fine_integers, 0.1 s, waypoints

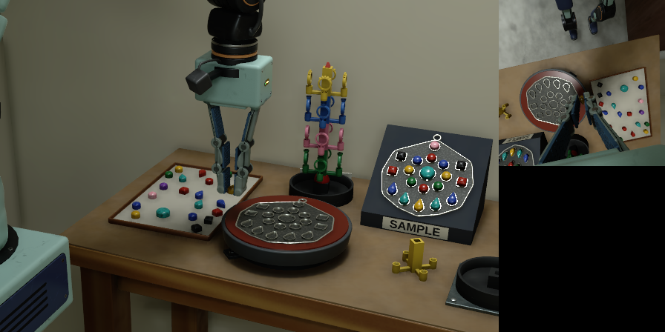R 480 -143 98, 0 1 -100, 0 100 1, 12. Base. Camera -564 -524 575, 88 30 -38, 33 -94 2
47964,-14347,9815,71,-31373,-107,1199,0,0,0

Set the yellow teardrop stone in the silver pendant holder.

44046,-20263,9405,-515,-31362,-90,870,51,-28,10
